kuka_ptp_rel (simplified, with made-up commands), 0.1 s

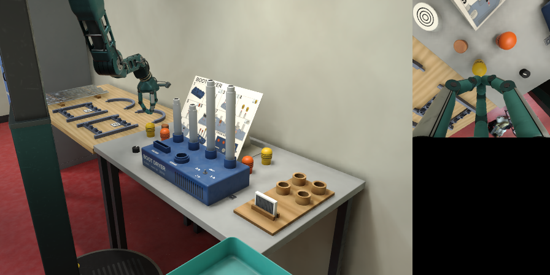R joints -54 18 69 -18 -52 -154, 367 350 128, -1 -5 -100, -83 -56 4, 0, tips 0 -8 152, 7 4 153, -7 4 153. Torso joints 835. Base. Camera -79 -1217 676, 39 83 -39, 90 -43 -1

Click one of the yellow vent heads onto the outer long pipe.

PTP_REL {A1 0.18, A2 -0.47, A3 -0.32, A4 0.00, A5 1.65, A6 0.40}
SET_thumb({thumb_x 0.0, thumb_y -1.4, thumb_z -0.4})
SET_index({index_x 2.1, index_y 0.1, index_z 0.5})
SET_middle({middle_x -1.1, middle_y 0.1, middle_z 0.5})
